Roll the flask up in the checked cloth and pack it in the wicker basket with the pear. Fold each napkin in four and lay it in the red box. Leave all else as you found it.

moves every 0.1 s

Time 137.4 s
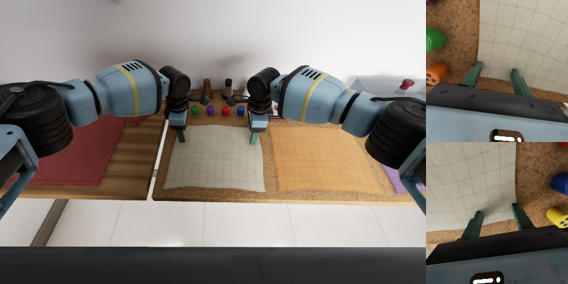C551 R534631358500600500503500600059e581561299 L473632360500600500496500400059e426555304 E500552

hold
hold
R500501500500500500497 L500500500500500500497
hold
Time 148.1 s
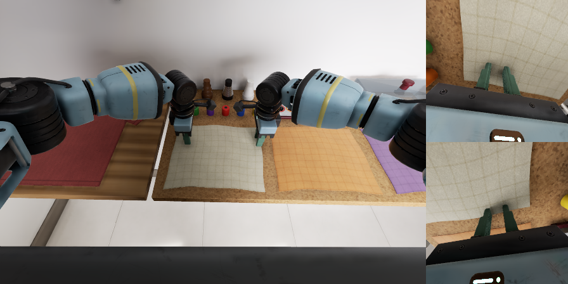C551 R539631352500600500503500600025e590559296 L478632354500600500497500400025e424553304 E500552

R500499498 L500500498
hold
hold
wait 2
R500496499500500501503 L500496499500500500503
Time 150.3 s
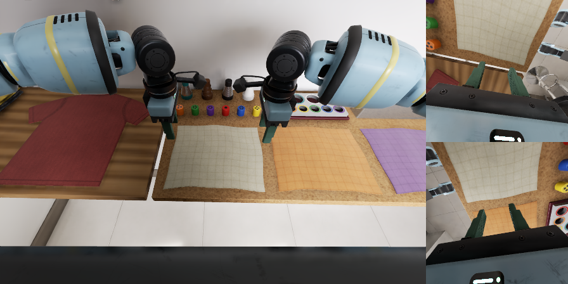C551 R535599334500600500503500600049e600544293 L471599336500600500497500400049e405534299 E500552

hold
E493497
E474488
E445473
E413457
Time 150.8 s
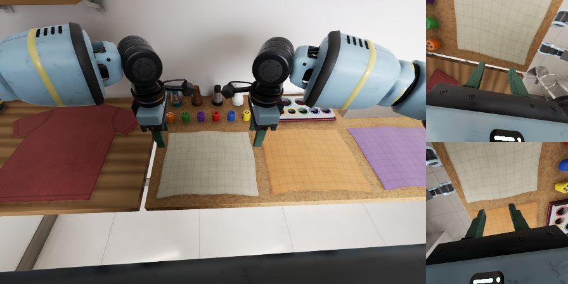C549 R525600337500600500494500600049e594545302 L461600333500600500506500400049e399535289 E495549

E385442
E363431
E350425
E346423
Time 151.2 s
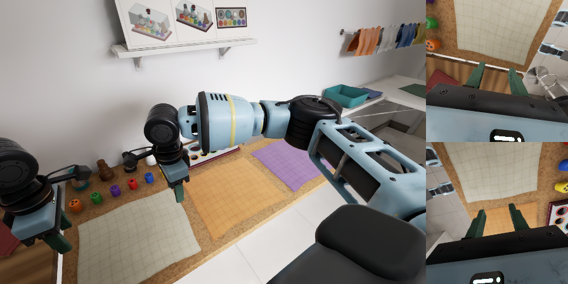C535 R473605335500600500449500586049e550551335 L418605303500600500551500414049e382540235 E468536

E352426
E368434
E393446
E424462
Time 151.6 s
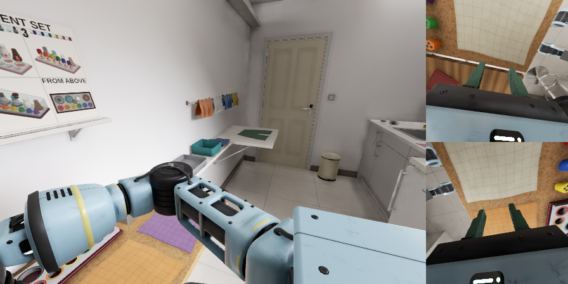C516 R410614293500600500406500534049e469559342 L388614233500600500594500466049e403548158 E428516

hold
hold
hold
hold
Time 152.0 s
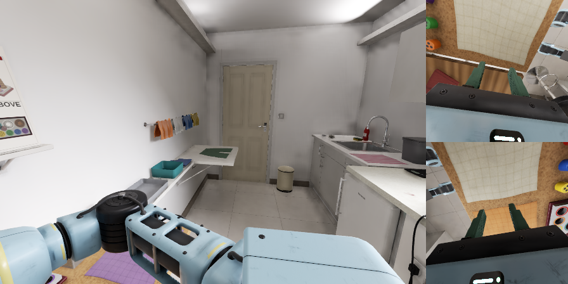C511 R401616279500600500402500520049e452561337 L388615217500600500598500480049e414550145 E420512

hold
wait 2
E502500
E512500
E530500
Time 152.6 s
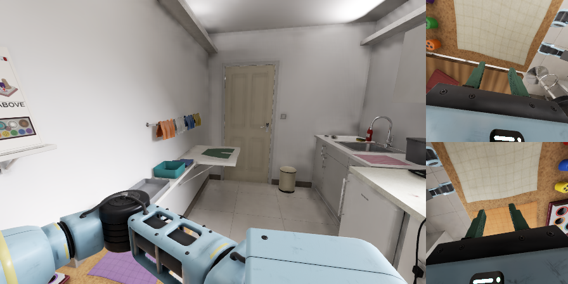C511 R403616282500600500403500522049e455561338 L388615220500600500597500478049e412550147 E422512

E552500
E576500
E599500
E620500
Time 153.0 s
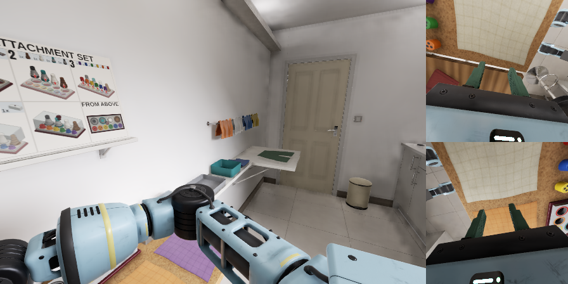C511 R427616311500600500416500554049e495561346 L393615257500600500584500446049e391550181 E441512

E638500
E654500
E666500
E675500
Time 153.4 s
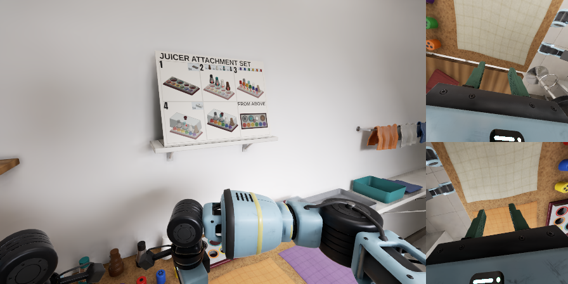C511 R486616336500600500459500591049e562561328 L427615310500600500541500409049e384550247 E474512

E680500
E681500
E678500
E672500
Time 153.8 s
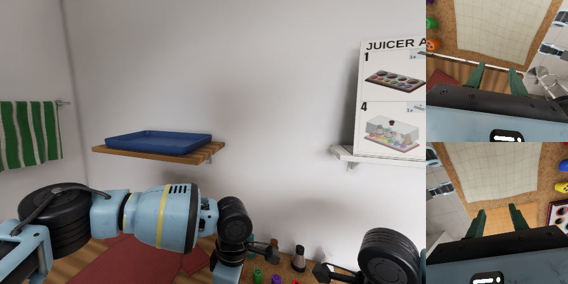C511 R576615305500600500545500589049e618561240 L519615334500600500455500411049e443550328 E525512

E662500
E648500
E632500
E613500
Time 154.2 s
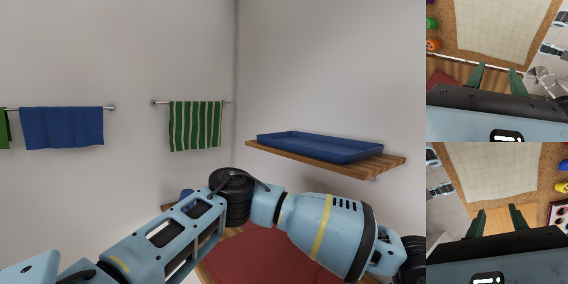C511 R606615249500600500587500550049e606561172 L575615305500600500413500450049e508550341 E559512

E591500
E567500
E542500
hold
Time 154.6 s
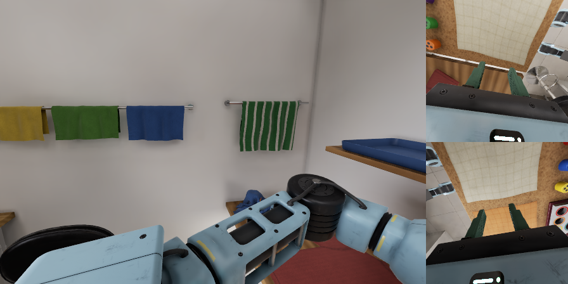C511 R608615210500600500599500517049e581561138 L597615273500600500401500483049e547550331 E579512

hold
hold
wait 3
R500501500
R500504496
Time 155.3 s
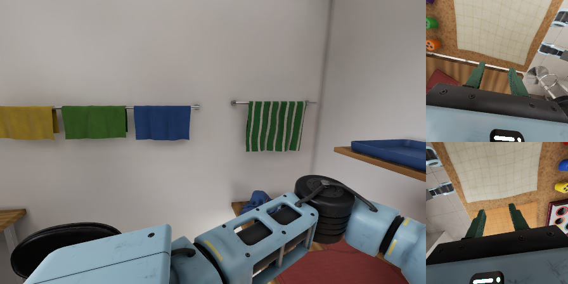C511 R608616208500600500599500515049e580561137 L598615271500600500401500485049e549550330 E580512

R501508491
R503514483
R504520477
R504523476
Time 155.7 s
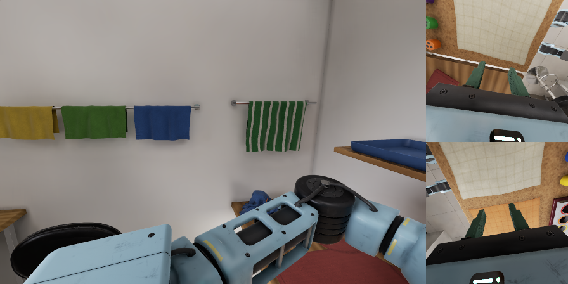C511 R609622202500600500599500515049e578564131 L598615271500600500401500485049e549550330 E580512

R503523477501500501500
R503523479
R503522482500501500500
R502521486e495505492
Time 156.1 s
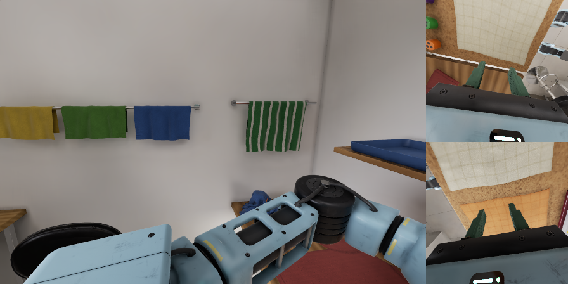C511 R610632193499600500599500515049e574569125 L598615271500600500401500485049e549550330 E580512

R502521489
R502520492
R501519493
R501517495
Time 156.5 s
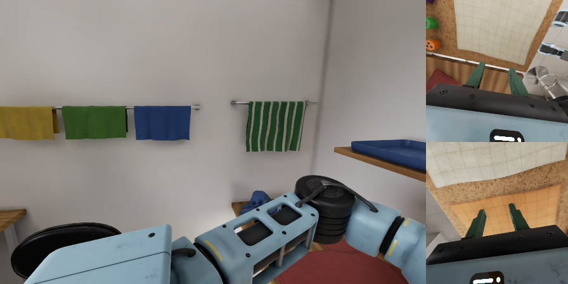C511 R611641189500600500599500514049e573572123 L598616271500600500401500485049e549550330 E580512

R500517496
R500515498
R500510499
R500506500
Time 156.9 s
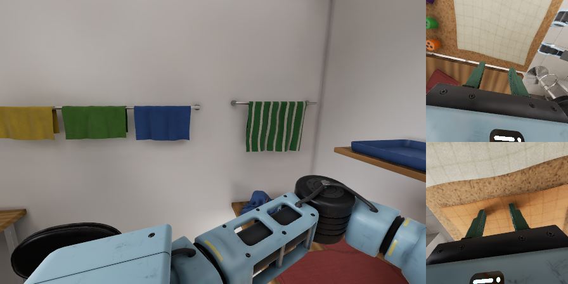C511 R611647187500600500599500514049e572575123 L598616271500600500401500485049e549550330 E580512

R500504500
R500502500
R500502500500500500496
hold
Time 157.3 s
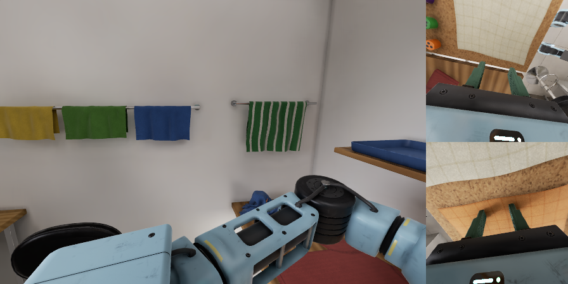C511 R611648187500600500599500514049e572575123 L599616271500600500401500485049e549550330 E580512

R498502500500500501495
hold
R497502499500500501494
R496502499
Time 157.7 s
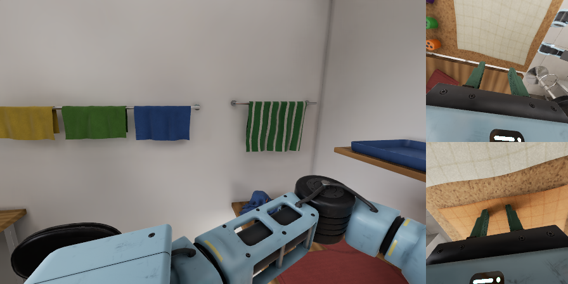C511 R611648187500600500599500514035e572575123 L598616271500600500401500485049e549550330 E580512

R496502499500500501495
R496502499
R497502499500500501494
R497502499
